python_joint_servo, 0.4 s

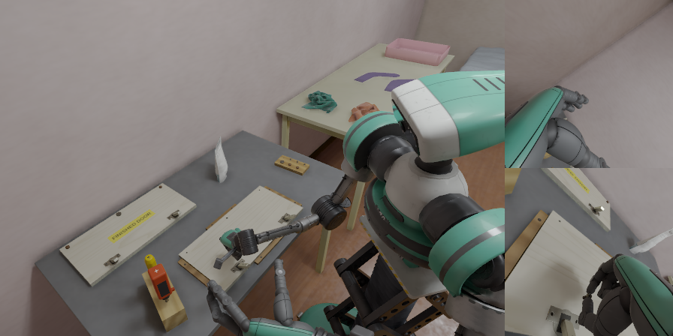R joints 19 0 -19 90 -37 -104 68, 479 -216 57, -11 -13 -99, 46 -88 6, 1, tips 17 34 107, 19 56 108, 7 44 73, -10 40 64, -21 39 58. L joints 25 26 13 121 79 -61 69, 488 174 507, 14 -99 8, -99 -14 1, 96, tips 15 12 123, 21 -106 124, 4 -106 125, -13 -107 122, -28 -104 102. Torso joints 333. Base. Camera 530 468 970, -15 -77 -61, -98 21 -3
right.servo_j([0.339, 0.008, -0.336, 1.572, -0.643, -1.817, 1.187])
right.gripper.move(0.001)
right.move_thumb(0.017, 0.034, 0.107)
right.move_index(0.019, 0.056, 0.108)
right.move_middle(0.007, 0.044, 0.073)
right.move_ring(-0.010, 0.040, 0.064)
right.move_little(-0.021, 0.039, 0.058)
left.servo_j([0.430, 0.446, 0.219, 2.111, 1.379, -1.062, 1.199])
left.gripper.move(0.096)
left.move_thumb(0.015, 0.012, 0.123)
left.move_index(0.021, -0.106, 0.124)
left.move_middle(0.004, -0.106, 0.125)
left.move_ring(-0.013, -0.107, 0.122)
left.move_little(-0.028, -0.104, 0.102)
torso.move(0.333)
base.move(0.000, 0.000, 0.000)

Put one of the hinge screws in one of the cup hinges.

right.servo_j([0.389, -0.012, -0.398, 1.446, -0.611, -1.779, 1.278])
right.gripper.move(0.000)
right.move_thumb(0.017, 0.035, 0.106)
right.move_index(0.019, 0.055, 0.108)
right.move_ring(-0.010, 0.041, 0.065)
right.move_little(-0.021, 0.039, 0.059)
left.servo_j([0.432, 0.447, 0.220, 2.111, 1.380, -1.063, 1.200])
